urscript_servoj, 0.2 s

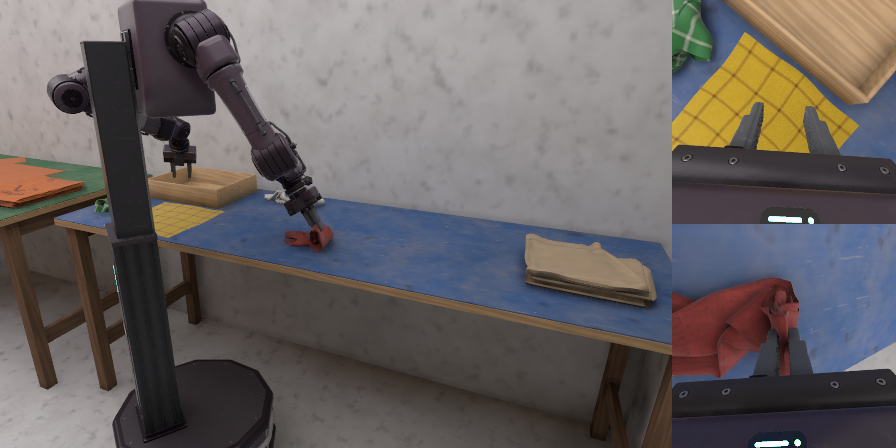R joints 23 22 -68 86 -25 -89 49, 420 -110 61, 34 -42 -84, 53 -65 54, 10. L joints -66 -2 14 135 29 -58 37, 129 421 156, 8 46 -88, 94 -32 -8, 43. Torso joints 908. Base. Camera -232 -1310 576, 48 81 -35, 86 -51 0
servoj([0.4097, 0.3821, -1.1907, 1.5018, -0.4434, -1.5540, 0.8548]) # right
rq_move(233) # right
servoj([-1.1582, -0.0433, 0.2457, 2.3614, 0.4990, -1.0079, 0.6486]) # left
rq_move(155) # left
set_torso([0.908])
set_base([0.000, 0.000, 0.0000])

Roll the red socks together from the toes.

servoj([0.4926, 0.3343, -1.3783, 1.4393, -0.3812, -1.6241, 0.9420]) # right
rq_move(237) # right
set_base([0.000, 0.000, -0.0002])
